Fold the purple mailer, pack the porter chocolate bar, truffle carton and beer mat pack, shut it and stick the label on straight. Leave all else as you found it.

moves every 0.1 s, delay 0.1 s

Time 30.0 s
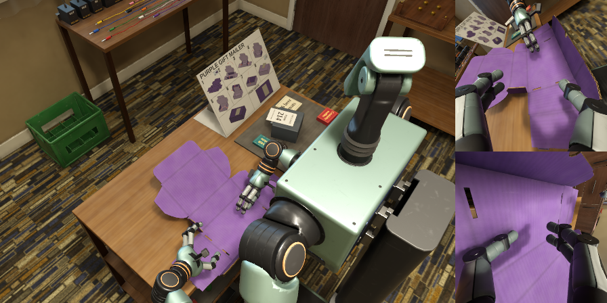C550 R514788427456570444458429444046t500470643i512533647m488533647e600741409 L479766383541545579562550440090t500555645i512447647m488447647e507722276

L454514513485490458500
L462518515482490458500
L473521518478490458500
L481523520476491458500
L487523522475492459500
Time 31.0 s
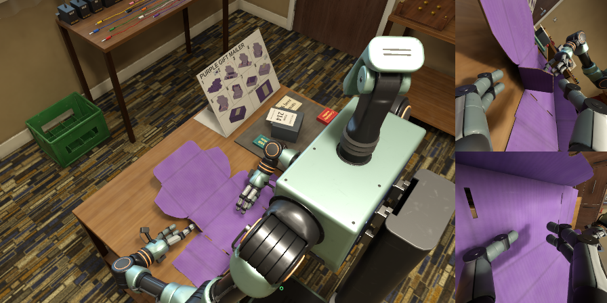C550 R514788427456570444458429444046t500470643i512533647m488533647e600741409 L461782403563524574561427471090t500554645i512447647m488447647e486735324

L528501534
Rt500462500 L525501529
L514501518
L504501507
hold
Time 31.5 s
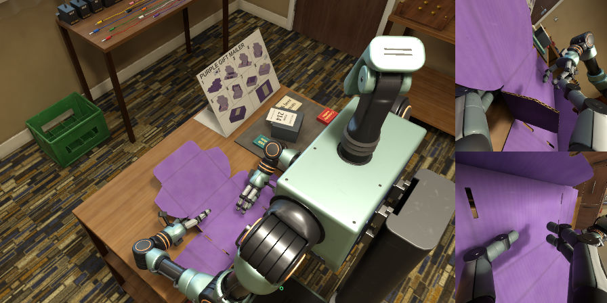C550 R514788427456570444458429444045t500471643i512533647m488533647e600741409 L472783417563524573562427471090t500554645i512447647m488447647e495738332

hold
hold
hold
L500500500
L500500499
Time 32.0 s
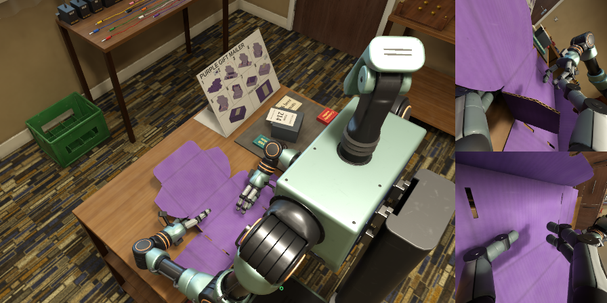C550 R514788427456570444458429444045t500471643i512533647m488533647e600741409 L472783417563524574562427471090t500554645i512447647m488447647e495738332

Rt500461500
hold
hold
L506499496506501510500t500494500i500506500m500505500
L513498491511501521500t500488500i500512500m500511500
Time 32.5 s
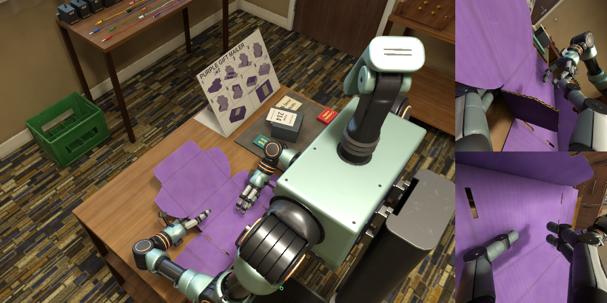C550 R514788427456570444458429444045t500471643i512533647m488533647e600741409 L472783416563524574562428471089t500554645i512447647m488447647e495738331

L517498487514501526500i500512500m500511500
L516498488514502526500t500492500i500497500m500512500
L512502491512502523500m500512500
L510506493509501522500t500496500m500502500
L508509494507500520500t500491501m500499500
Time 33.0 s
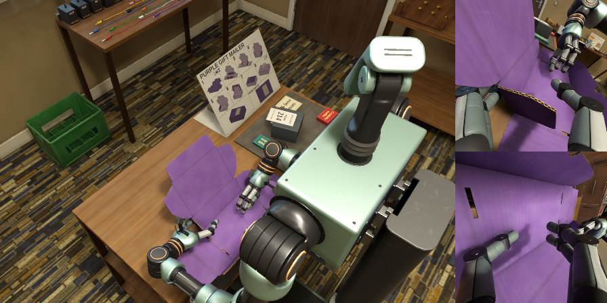C550 R514788427456570444458429444045t500471643i512533647m488533647e600741409 L479783410553532579585469456069t500541645i512451647m488460647e507741319

L508511494506499520500i500501500m500500499
L507510494505500520500t500499500i500504500m500505499
L506509494504501520500t500498499i500507500m500508499
Rt500460500 L506509494503501520500t500495498i500510500m500511499
L506509494502501519500
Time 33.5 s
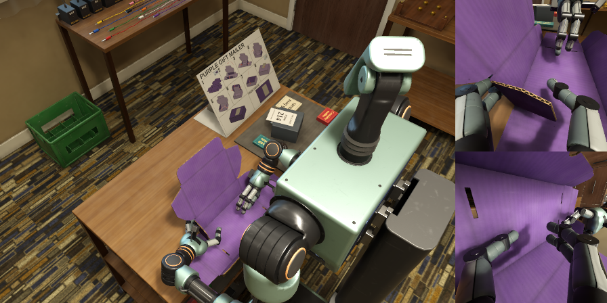C550 R514788427456570444458429444045t500471643i512533647m488533647e600741409 L482788407539541582589506454061t500534645i512452646m488460646e517740312

L505511494501501515500t500491499i500511500m500513499
L504513496500501510500t500493499i500510500m500514499
Rt500460499 L504516497499500505500t500493499i500510499m500514498
L504517498t500495499i500510499m500515498
L503514498
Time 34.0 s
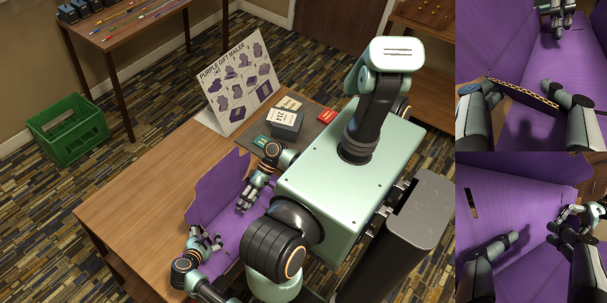C550 R514788427456570444458429444045t500470644i512533647m488533647e600741409 L483792405531546583585526454044t500523643i512460646m488464647e523740309

hold
L501513498
hold
R504512499
R503498500
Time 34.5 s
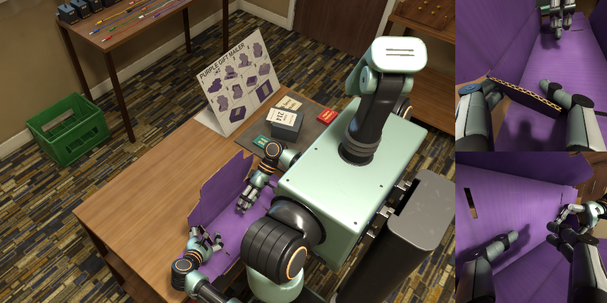C550 R514788427455570444458429444046t500470644i512533647m488533647e600741409 L484792405531545584585525454042t500522642i512461646m488464647e523740309

R505484504498501500500
R514482520499498506500
R524488536500493512500t500480498
R531493548500489516500t500493500
R533495553500488518500t500504501
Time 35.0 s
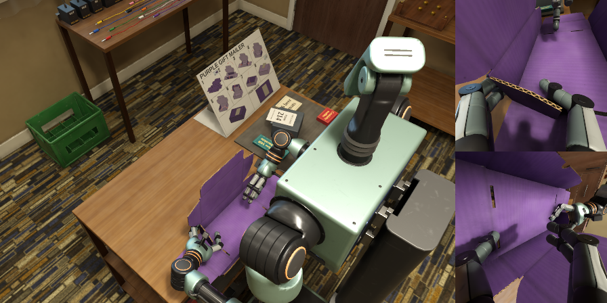C550 R521781436452565441469425442079t500437644i512533647m488533647e608741418 L484792405532545583585525454042t500522642i512462646m488464647e523740309

R529496553501487520500t500511502 L502513498498500501500
R520497551502487522500t500522501
R497500542502486523500t500522500
R476503527502487521500t500517499
R470502502502491513500t500509499
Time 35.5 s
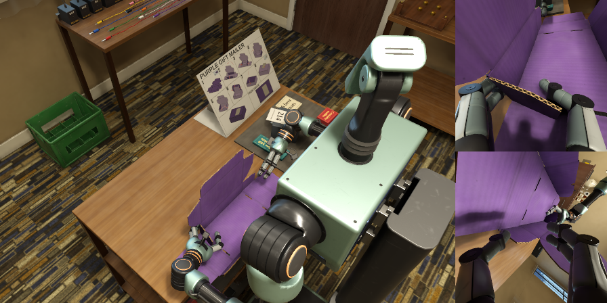C550 R529780460446547430513423438056t500459646i512533647m488533647e618734446 L484792405532545583585525454042t500522642i512461646m488464647e522740309

R479501479501499501500
R496501467500508488500t500502500
R508501465498516479500
R506501463494523476500
R495501462492526478500
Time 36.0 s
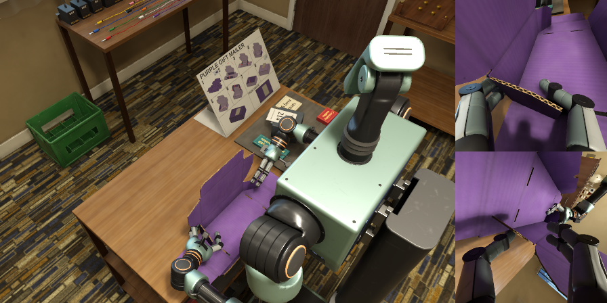C550 R524780449446554436496422438051t500465645i512533647m488533647e614737438 L484792405532545583585524454041t500522642i512462646m488464647e522740309

R483500466493524484500t500501500
R474500471495520491500
R469499479497515499500
R468499486500510504500t500502500
R479499494
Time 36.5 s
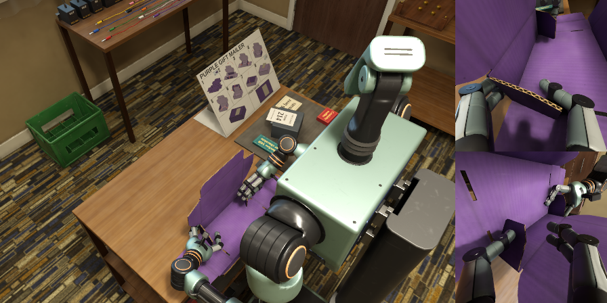C550 R513780434435559452462420454051t500465646i512533647m488533647e613740415 L484792405532545583585524454042t500522642i512462646m488464647e522740309

R494499498499503500500
R517497501489510493500
R535495502478519487500
R545497511473523484500
R546499522473523485500t500499500
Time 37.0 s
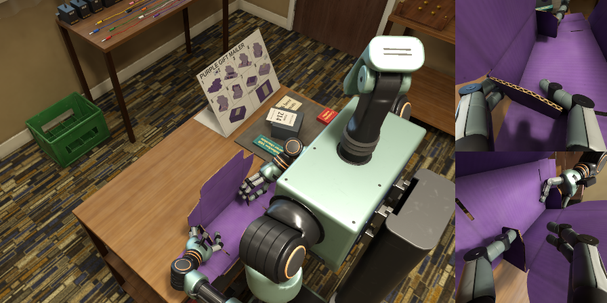C550 R519779434431557454447418479049t500467646i512533647m488533647e618738412 L484792405532545583585524454041t500522642i512462646m488464647e522740309

R545501532474522486500
R545503535474521487500
R546505529476520487500
R543507515479518489500
R541510493482516490500
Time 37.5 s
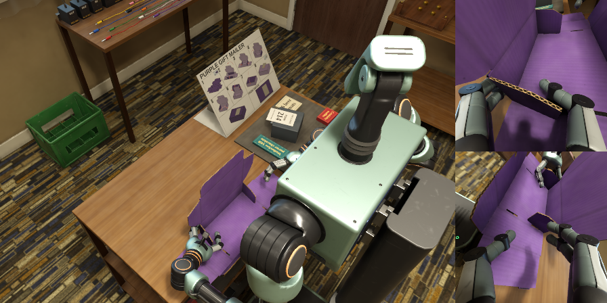C550 R543780448428554456431437535050t500466646i512533647m488533647e646722434 L484792405532545583585524454041t500522642i512462646m488464647e522740309

R534512474486513492500
R512508467493508496500
R490503472497503498500
R474496489498499500500
R468492505498496502500
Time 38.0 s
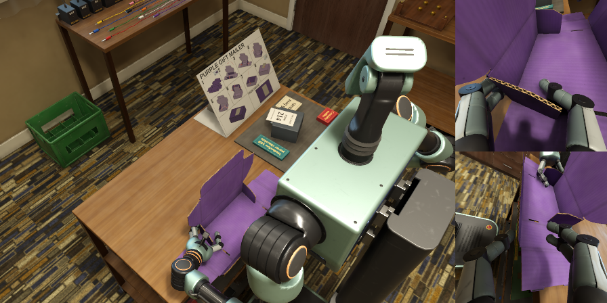C550 R550783436426553458433451556050t500466646i512533647m488533647e655714428 L484792405532545583585525454041t500521642i512461646m488464647e522740309

R466490510499492505500
R465490506501489508500t500501500
R465491494502485510500
R467493484502482512500
R472496476502480512500t500502500
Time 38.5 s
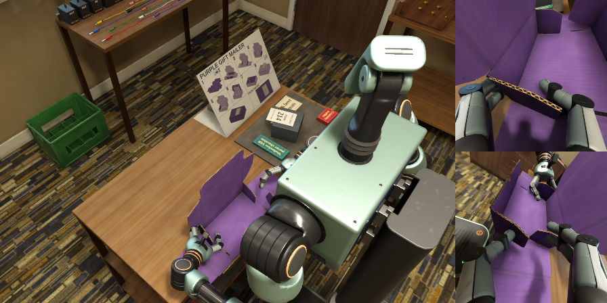C550 R534778437429544445431442543052t500464646i512533647m488533647e640728426 L484792405532545583585525454041t500521642i512461646m488464647e522740309

R480500472502480511500t500503500
R488503468502480510500
R494504469502481508500
R497502480501488505500
R498501495500496501500
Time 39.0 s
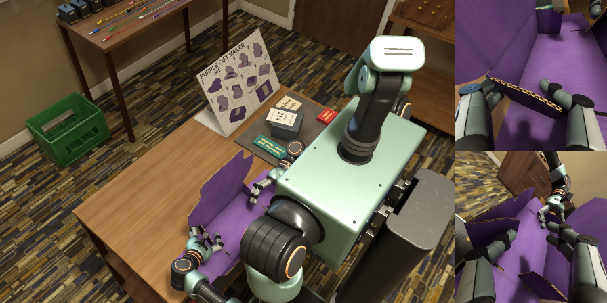C550 R527778422444535425432428517048t500467646i512533647m488533647e620738418 L484792405532545583585524454041t500522642i512462646m488464647e522740309

R500500517499509495500t500499500
R502498535500518492500
R512496543504519499500
R523495543508515509500t500498500
R536498536514510517500t500499500
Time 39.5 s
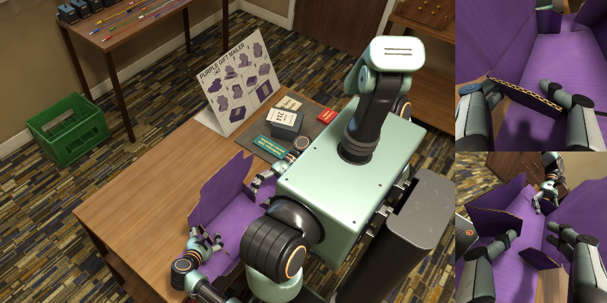C550 R530778434432538438435429528049t500467646i512533647m488533647e627735423 L484792405532545583585524454042t500522642i512462646m488464647e522740309

R544500530518506521500
R548502524520503521500
R548504521519502520500
R535504514514502514500
R515501506507501507500
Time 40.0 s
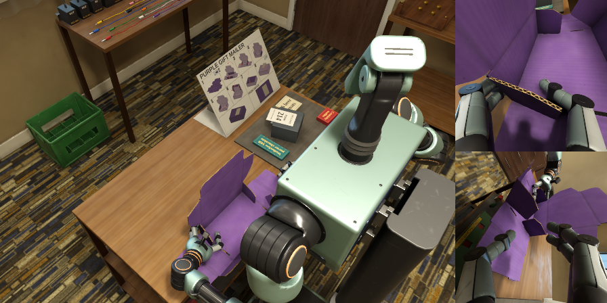C550 R553778448416529454465407506050t500466646i512533647m488533647e652716436 L484792405532545583585525454041t500521642i512461646m488464647e522740309

hold
R498500500500500500500
hold
hold
hold
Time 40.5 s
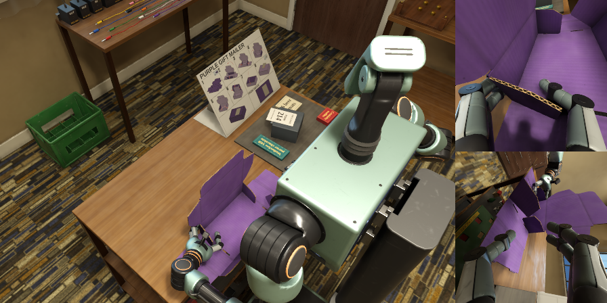C550 R555778449415527456468405503050t500466646i512533647m488533647e654714437 L484792405532545583585524454041t500521642i512462646m488464647e522740309

R497500500
hold
hold
R499500501
hold
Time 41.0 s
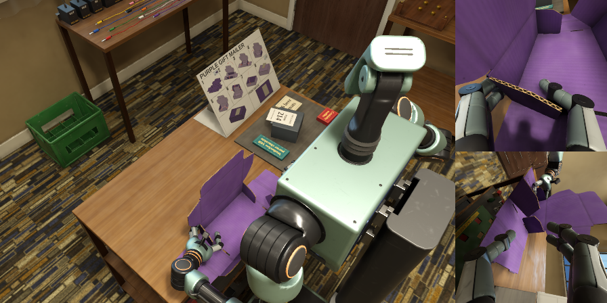C550 R554778449415527456468405503050t500466646i512533647m488533647e654714436 L484792405532545583585524454041t500521642i512462646m488464647e522740309

L501512498
L499512497 B499499500
L498512497 B498498500
L496513497 B496497500
L494513497 B495496500
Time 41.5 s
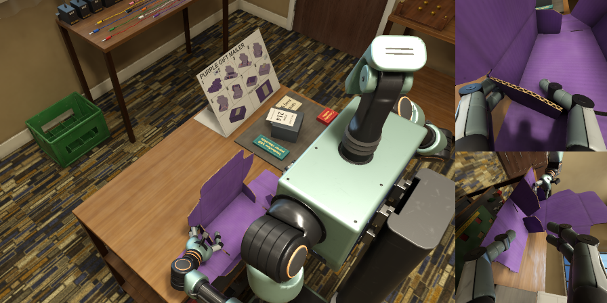C550 R555778449415527456468405503050t500466646i512533647m488533647e654714437 L484792405532545583585524454042t500522642i512462646m488464647e522740309

L492513496 B494494500
L490513496 B493493499
L488513496 B491491499
L487513496 B490491499
L486513496 B490490500
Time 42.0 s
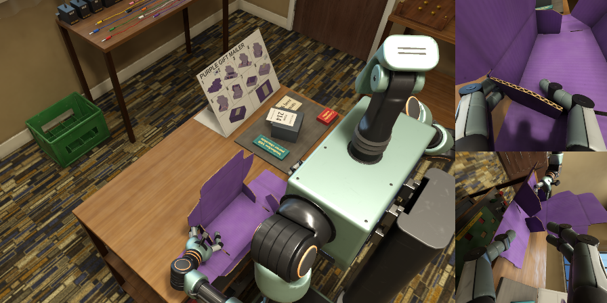C550 R560778450415527456468405503050t500466646i512533647m488533647e659714437 L484792405532545583585524454041t500522642i512462646m488465647e523740310

R499500500 L485513496 B489490499
L484513496 B488489499
L483513496 B488488499
L484513495 B488488500
L483513496 B488488499
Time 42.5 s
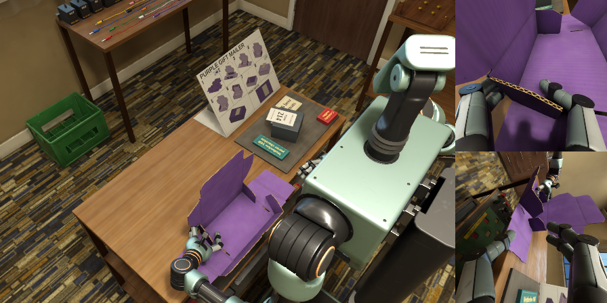C550 R569778450414527456468405503050t500466646i512533647m488533647e667714437 L484792405532545583585524454041t500522642i512462646m488465647e523740311

L483513496 B488488499
L483513495 B488488499
L485513496 B488489499
L485513496498499501500 B489490499
L487513496 B490490500
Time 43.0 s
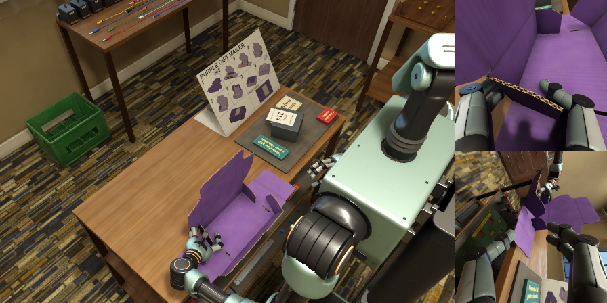C550 R578778451414527456468405503050t500466646i512533647m488533647e676714437 L484792406533545583585524453041t500522642i512462646m488465647e525739314

L488513496 B491491500
L489513496 B491492499
L490512497 B492493499
L492513497 B493494500
L494513497 B495495500
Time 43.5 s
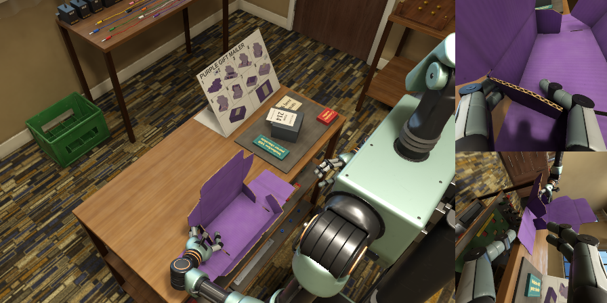C550 R584778451414527457468405503050t500466646i512533647m488533647e683714437 L484792406532545583585524453041t500522642i512462646m488465647e526738316

L496513497 B497496500
L498513497 B498497500
hold
hold
hold
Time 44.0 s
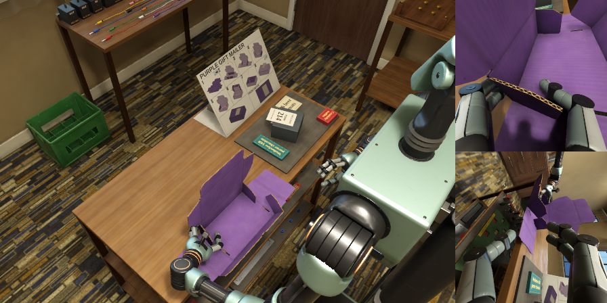C550 R586778451414527456468405503050t500466646i512533647m488533647e685714438 L484792406532545583585524454041t500522642i512462646m488465647e526737317

R489510502484505493500t500492500i500508500m500508500 L499506498499500500500
R480520503469510486500t500489500i500511500m500511500 L500511497498500501500
R475525504462513483500 L500512497
R478526502464512483500
R482532502474508487500
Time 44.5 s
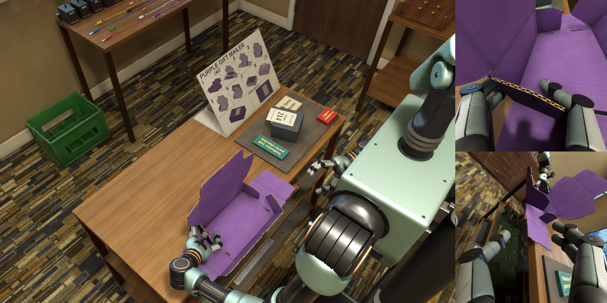C550 R579786453413525458456422545069t500456646i512543647m488543647e677723433 L483792406532545583585524453040t500522643i512463646m488466647e526737317

R486538502484505492500 L501512496
R490543501
R491543499498501498500
R485532493500500499500
R479518486
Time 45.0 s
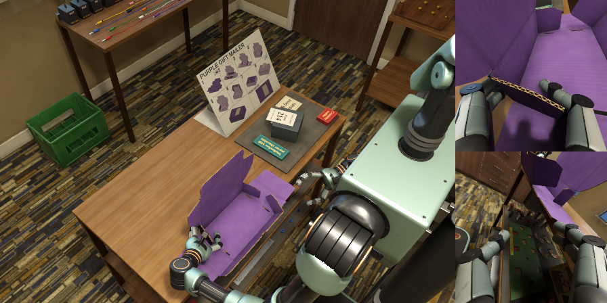C550 R573806453412524458453438563071t500455646i512544647m488544647e657735432 L483792406532545583585524453040t500522643i512463646m488466647e526737317

R476503482
R477491482
R484477488
R492467493
R491462493500499500500
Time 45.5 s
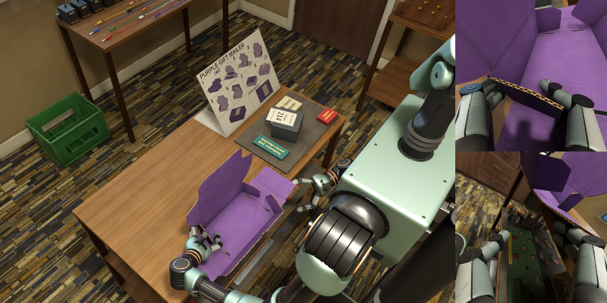C550 R563803446412524458453438562071t500455646i512544647m488544647e653737426 L483792406533545583585524453040t500522643i512463646m488466647e526737317

R486463489500497500500
R479466485501496499500
R475470481501496496500
R474475477503498489500i500502500
R476478475506501484500
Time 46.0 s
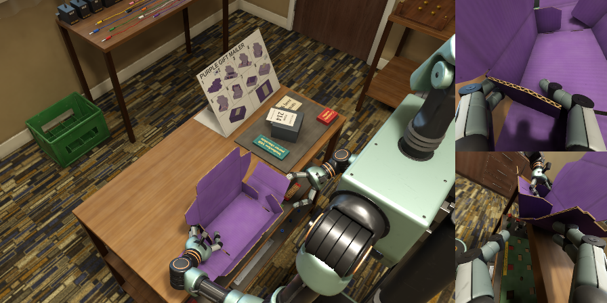C550 R554786439416529454447439559071t500455646i512543647m488544647e658735420 L483792406533545583585524453041t500522642i512462646m488465647e526737317

R478485477500504492500i500502500
R480492478488506507500
R480498484482505515500i500502500
R480499494483502514500
R478498504486499508500
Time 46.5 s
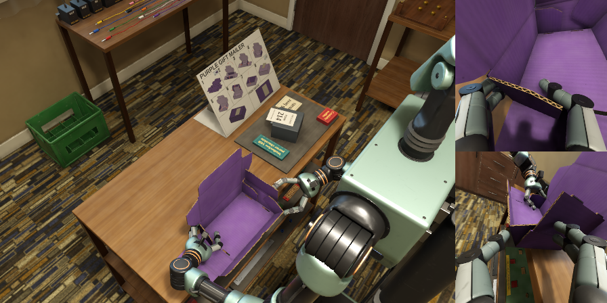C550 R544780428412521457453447570072t500455646i512545647m488544647e652737406 L483792406532545583585524453040t500521642i512462646m488465647e526737317

R477497510490496502500
R478497507499491494500
R481498498509486486500
R485500494512486481500
R487503492510488480500t500501500i500499500
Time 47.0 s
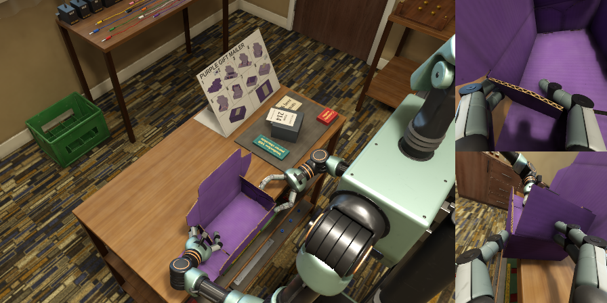C550 R535779430421525444440454565075t500454646i512546646m488546646e639741413 L483792405532546583585524453040t500521642i512462646m488465647e526737317

R489506493503490487500t500503500i500497500m500495501
R494509496494492497500t500507500i500494500m500492501
R499508500492495502500t500510500i500493500m500488501
R501505502t500508500i500495500m500489501
Rt500505499
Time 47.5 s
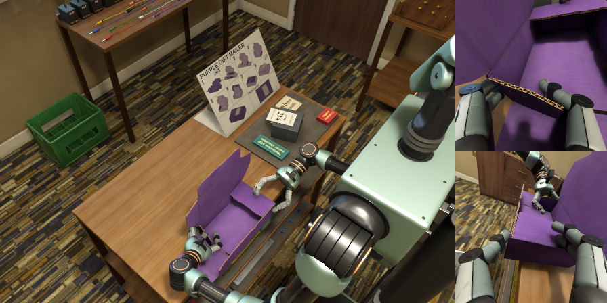C550 R533780429431531435428460557069t500458646i512540647m488547646e631742417 L483792405532545583585524454040t500521642i512462646m488465647e526737317

Rt500503499i500501500m500491500
Rt500501499i500502500m500492500
R498504501t500501500m500493500 L497504499498499501500t500502501m500512498
R497503501500498498500t500501500i500502500 L491495502498498501500t500506502i500507500m500508499
R498503501505496496500t500501500 L486482502499498501500t500510503m500504500
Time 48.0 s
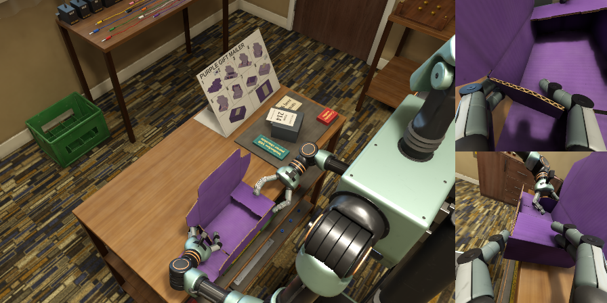C550 R532780429431531435428460557070t500456645i512540647m488547646e631742417 L482792405532547583585524454040t500522643i512464646m488467647e526737317

R502503501511495494500 L483467499t500509502m500499500
R506502501516495492500i500501500 L482460491t500507501
R508502502517494491500t500501500m500495500 L482460485500500499500t500504501
R508503503516493493500i500501500 L478470476500502496500t500501500
R507504504513492497500 L473484467499505494500
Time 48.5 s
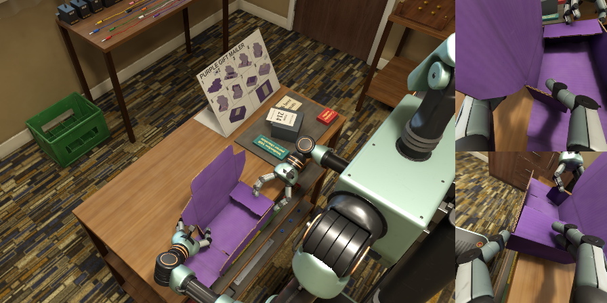C550 R533780430441551438420457541072t500456645i512541646m488549646e628742415 L473776401531547583586523455047t500533646i512468646m488469646e520734310

R506504504511490499500 L468492462499507492500t500499500
R506504505510490499500 L468494461499507492500
R505503503507493499500t500499500i500502500m500494501 L478495472500505494500
Rm500493501 L491497487
Ri500502500m500492501 L501499498
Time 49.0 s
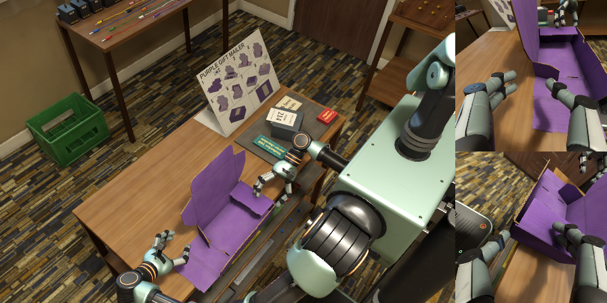C550 R534781431449561440415452522073t500456645i512542646m488550646e625742415 L459772385544543579583512446046t500532646i512468646m488469646e505725309

Rt500499500m500490500
Rm500489500
R503503500m500488500
R501500500500500500500m500487500 L501499500
Rm500486500
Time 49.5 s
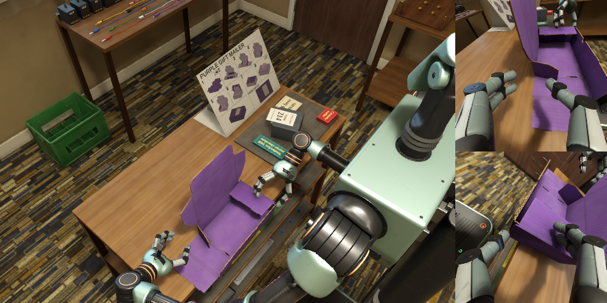C550 R534781432449561439415451522074t500455645i512543646m488549646e624742415 L459772384544543578583513446046t500532646i512468646m488469646e504725310

Rm500487500
Rm500488500
hold
R505503500500500498500 L502499500
R509506500500500497500m500489500 L503498500
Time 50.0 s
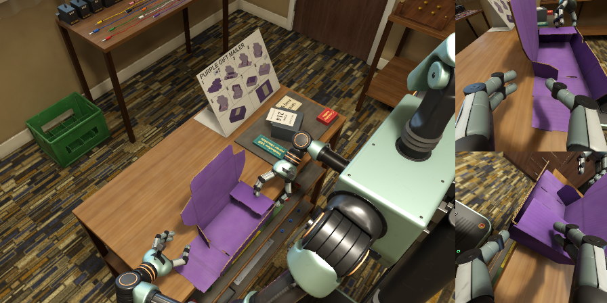C550 R534780432448561440416450522072t500455645i512543646m488545647e624742415 L459772384544543578583513446046t500532646i512468646m488469646e504725309

R511507499500500496500 L504498501
Rm500488499
R506505500m500485499
Rm500484499
Rm500483499 L501499500
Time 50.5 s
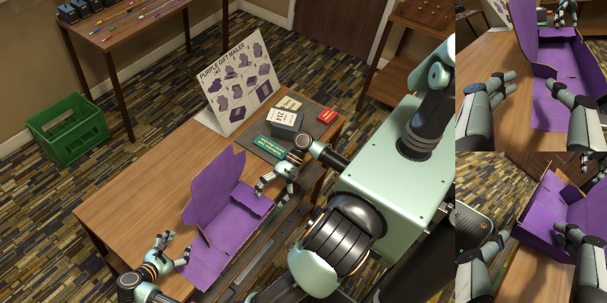C550 R536781431449561439415451521073t500455645i512544646m488548647e625742415 L460772385544543578583513446046t500532646i512468646m488469646e505725309

Rm500483499
Rm500482499
L503498500
Rm500481498 L503497500
hold
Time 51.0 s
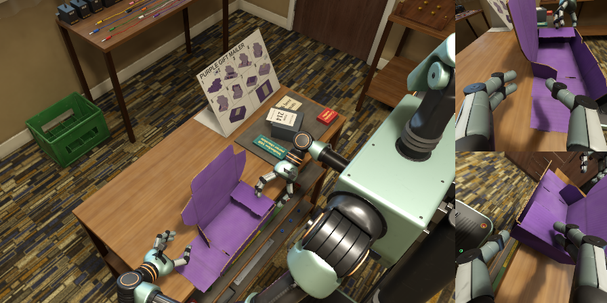C550 R535781431449561439415451521073t500455645i512544646m488547647e625742415 L460772384544543578583513446046t500532646i512468646m488469646e505725309

Rm500481498
hold
hold
R502505503501499497500t500502500i500498500m500486499 L520494486498501496500t500498500i500501500m500501500
R499505505502498498500t500510500i500490500m500496500 L540489476496503492500t500495500i500505500m500505500
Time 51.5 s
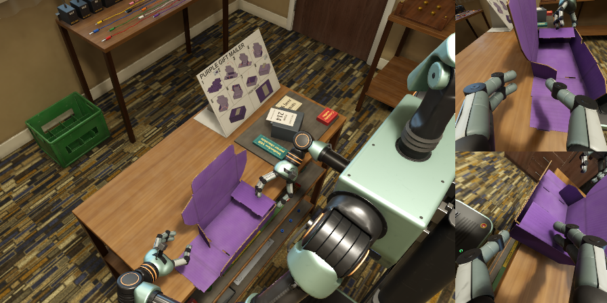C550 R535781431449561439415451521072t500455645i512543646m488545646e625742415 L460771384544543578583512446046t500532646i512468646m488469646e505725308

R497505507505497500500t500512500i500488500m500500501 L551488488496505492500t500495500
R496506507507494503500t500512500i500488500m500502501 L550489513498505494500t500495500i500504500m500505500
R493505509508491505500t500512500i500488500 L547491533499504496500t500496500i500504500m500504500
R492504510510489508500t500502500i500499500m500498500 L543493543499502498500t500499500i500500501m500501500
R492503509512486511500t500502499i500499499m500494500 L540494546t500496499i500503500m500503500
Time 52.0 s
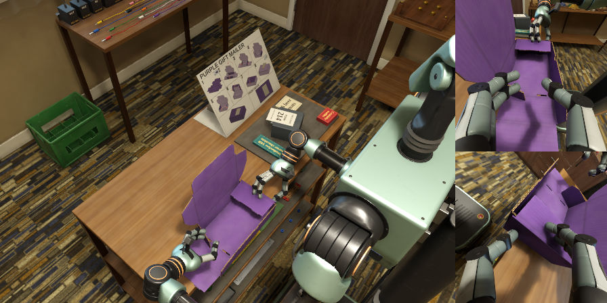C550 R533782434452564440417444506049t500471646i512528647m488546646e621742417 L485766387554542573580501440033t500525646i512474646m488475646e516727297

R493503508514483514500 L541494547500499500500t500499500m500502500
R493502507516480517500 L541494546t500496499
R492502507517478520500t500504500i500496500m500494500 L540495546500499500500t500501500
R492502506515478520500t500503500 L536499544500499500500t500501500
R494502505513481518500 L534504542500499500500
